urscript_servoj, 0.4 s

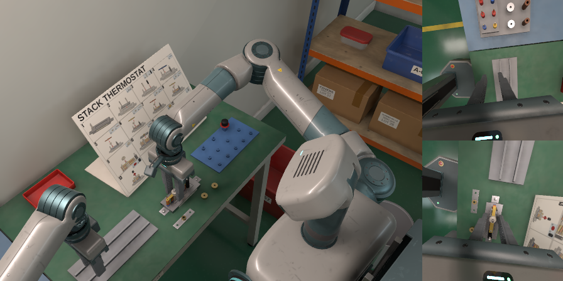R joints 104 15 -98 111 -79 81 -3, 491 21 43, 0 1 -100, 99 13 0, 32. L joints 112 66 -92 131 109 -98 -14, 424 326 117, -1 0 -100, 99 15 -1, 33. Torso joints 554. Base. Camera -79 407 1026, 49 -46 -74, -69 -72 -1
servoj([1.8196, 0.2579, -1.7097, 1.9371, -1.3732, 1.4112, -0.0556]) # right
rq_move(191) # right
servoj([1.9481, 1.1498, -1.6024, 2.2945, 1.8981, -1.7027, -0.2515]) # left
rq_move(190) # left
set_torso([0.554])
set_base([0.000, 0.000, 0.0000])

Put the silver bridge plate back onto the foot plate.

servoj([1.8911, 0.2275, -1.6656, 1.9874, -1.2952, 1.4227, 0.0226]) # right
set_base([0.000, 0.000, 0.0003])
